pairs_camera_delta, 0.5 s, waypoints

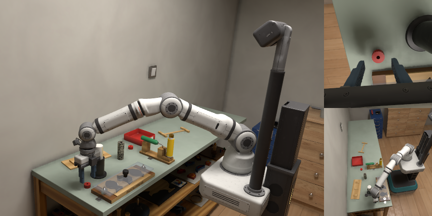R -336 314 1319, -7 95 30, 58 -20 79, 54. Base. Camera 1564, 8 -95 -29

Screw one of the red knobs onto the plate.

position x=-5 y=+30 z=+13 | base forward=+0 left=+0 turn_left=+0.0
